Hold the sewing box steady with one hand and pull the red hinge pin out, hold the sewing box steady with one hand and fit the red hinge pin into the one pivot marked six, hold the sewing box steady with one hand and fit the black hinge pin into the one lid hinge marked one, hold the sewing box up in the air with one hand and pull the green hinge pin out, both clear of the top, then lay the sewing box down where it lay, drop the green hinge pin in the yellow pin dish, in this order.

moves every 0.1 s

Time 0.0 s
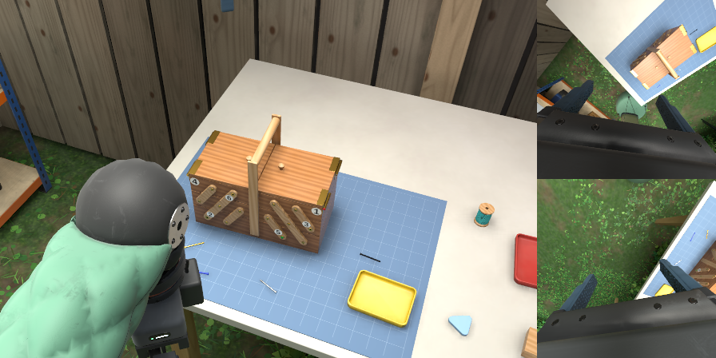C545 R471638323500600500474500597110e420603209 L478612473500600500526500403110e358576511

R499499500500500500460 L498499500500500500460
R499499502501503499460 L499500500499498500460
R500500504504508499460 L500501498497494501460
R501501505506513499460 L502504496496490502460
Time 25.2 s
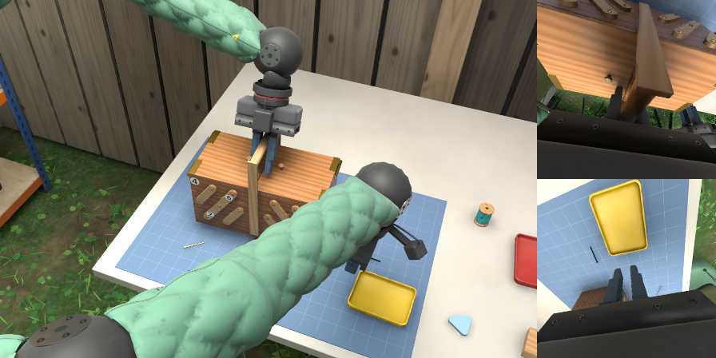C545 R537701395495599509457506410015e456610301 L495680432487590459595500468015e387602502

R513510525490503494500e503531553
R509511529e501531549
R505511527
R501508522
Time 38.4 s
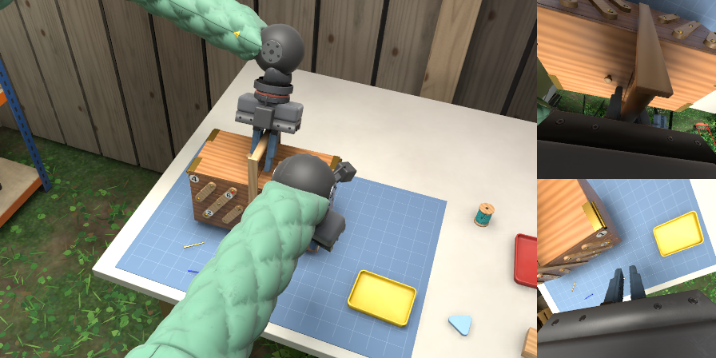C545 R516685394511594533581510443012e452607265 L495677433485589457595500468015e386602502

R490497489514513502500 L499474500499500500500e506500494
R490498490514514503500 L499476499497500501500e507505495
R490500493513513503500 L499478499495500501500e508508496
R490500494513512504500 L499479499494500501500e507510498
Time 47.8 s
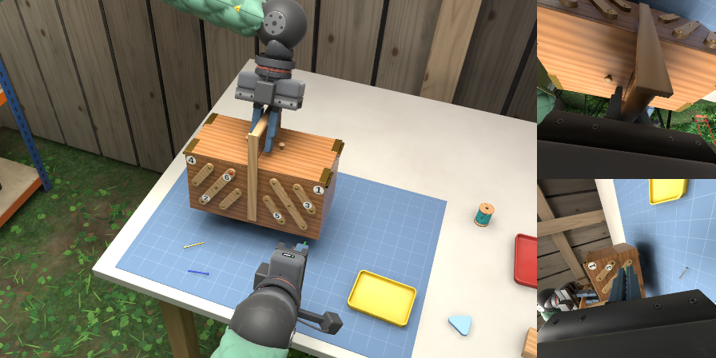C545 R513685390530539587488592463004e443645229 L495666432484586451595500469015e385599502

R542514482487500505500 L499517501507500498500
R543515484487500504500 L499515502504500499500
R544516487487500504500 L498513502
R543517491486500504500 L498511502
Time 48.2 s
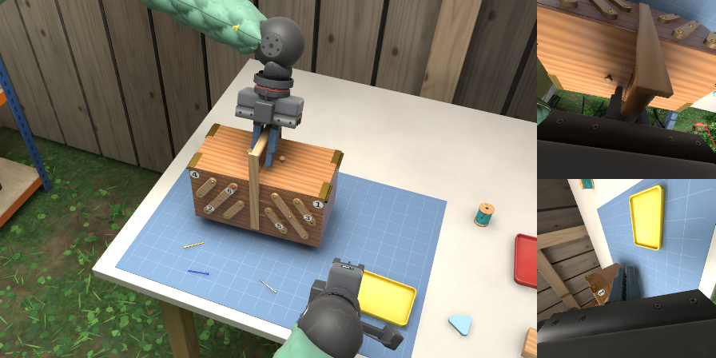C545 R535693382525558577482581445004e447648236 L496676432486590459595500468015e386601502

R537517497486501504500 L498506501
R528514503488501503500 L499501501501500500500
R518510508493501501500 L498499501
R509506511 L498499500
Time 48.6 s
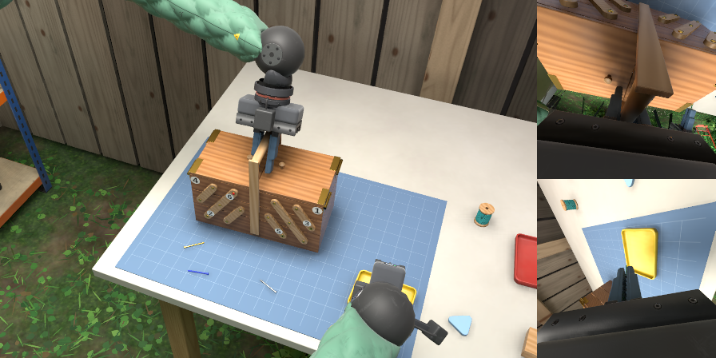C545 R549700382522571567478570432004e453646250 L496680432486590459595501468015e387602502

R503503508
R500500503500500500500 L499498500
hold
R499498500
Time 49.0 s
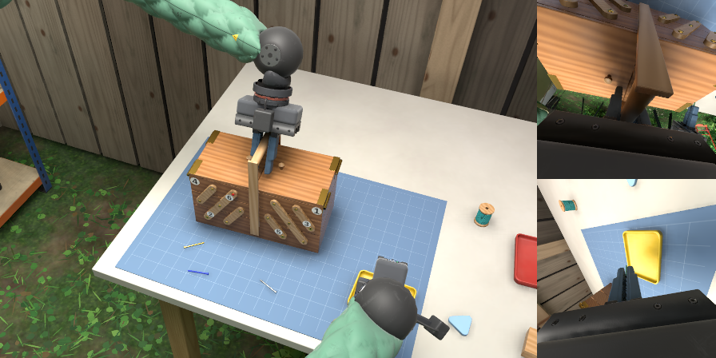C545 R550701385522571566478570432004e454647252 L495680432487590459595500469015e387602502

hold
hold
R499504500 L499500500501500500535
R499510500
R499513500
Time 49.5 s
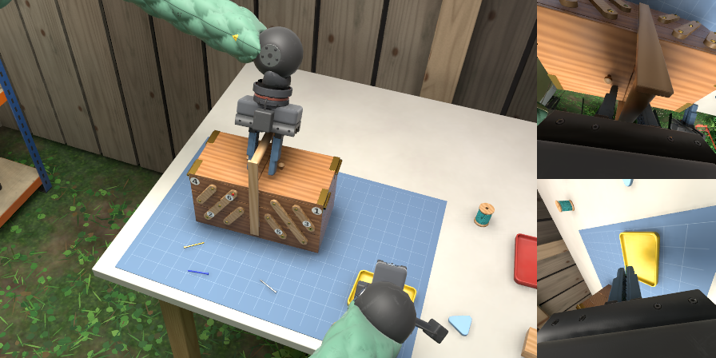C545 R550705385522572566478570432004e454649253 L495680432487591460595500469041e387602502

R499512501
R499511501
R499508500
R499504500
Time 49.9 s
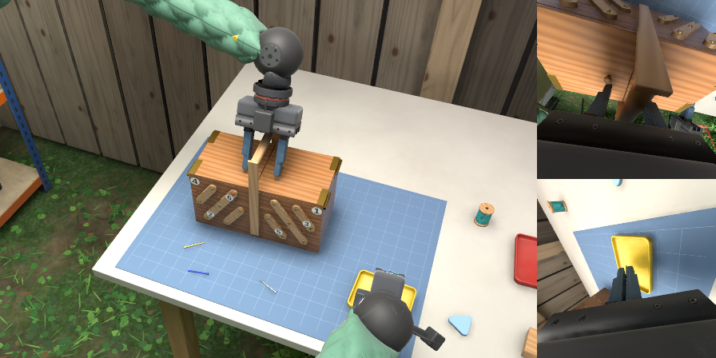C545 R550710385522571566478570432004e454652253 L495680432487591460595500469050e387602502

R499500500
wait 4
R498498501 L499499500499500500500
hold
R499498501
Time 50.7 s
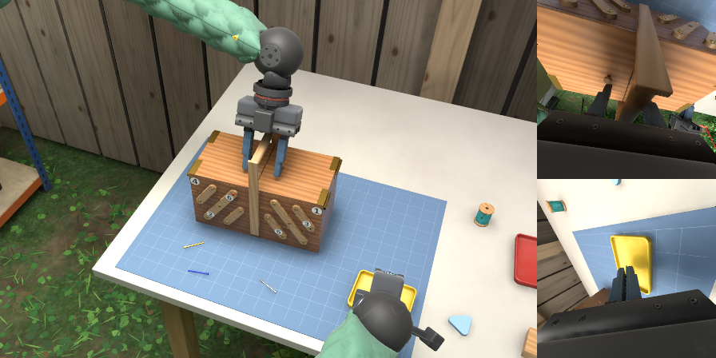C545 R550710385522571566478570432004e454652253 L495680432487591460595500469050e387602502

hold
hold
R499498500500500500527
hold
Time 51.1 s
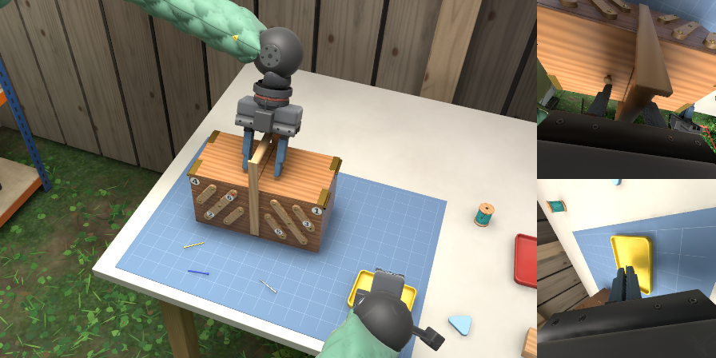C545 R550710385522571566478570432010e454652254 L495680432487591460595500469050e387602502

hold
hold
R498496500 L498498500
R497489497 L498490500
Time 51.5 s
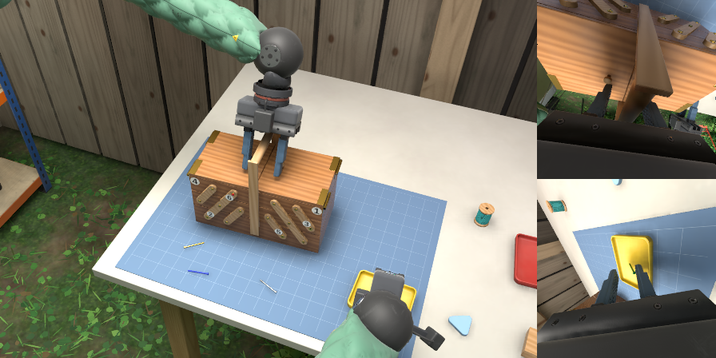C545 R550710385522571566478570432031e454652254 L495680432487591460595500469050e387602502

R496481493 L499479500e507498491
R495471489e499489497 L499468500e505492490
R494464485e499486495 L498461499e504491491
R494463485 L498460500e505492491
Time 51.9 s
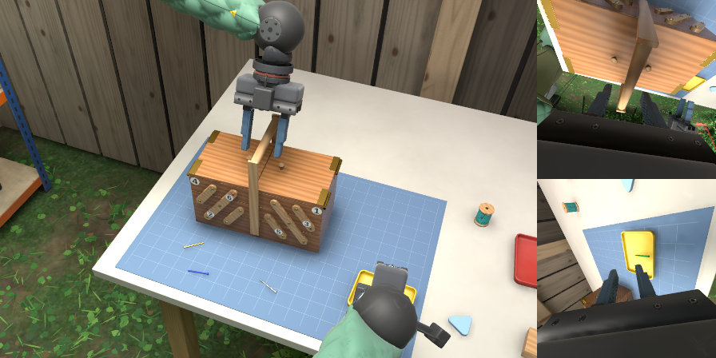C545 R548697379522571567478570432031e452645248 L495665432487591460595500469050e385596501

R494468487 L499464500e506495490
R496475491 L499473501e507498491
R498482494 L499481501
R498491498 L499490501
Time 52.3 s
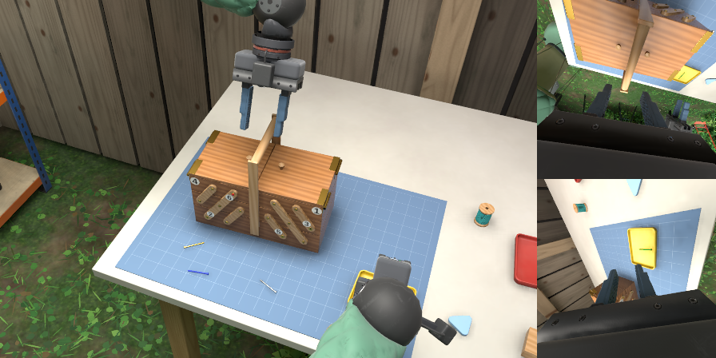C545 R547688375522571566478570432031e450641244 L495655432487591460595500469050e383592500

hold
hold
hold
hold
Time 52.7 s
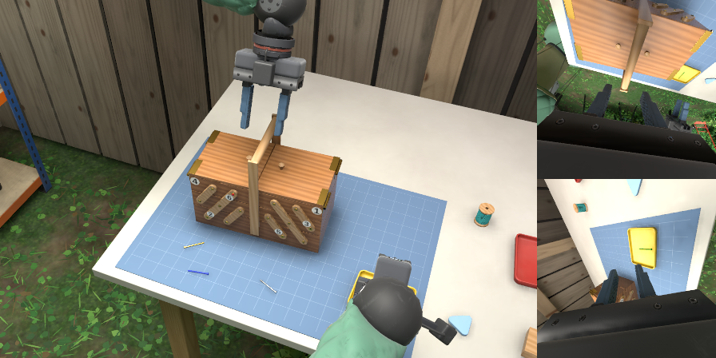C545 R547688375522571566478570432031e450640243 L496655432486590460595500469050e383592500

hold
R499498500 L498498501
hold
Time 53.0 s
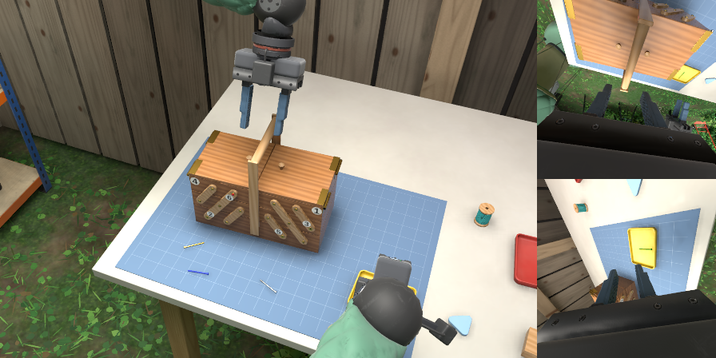C545 R547688375522571566478570432031e450640243 L495655432487590460595500469050e383592500

hold
hold
hold
hold
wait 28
done
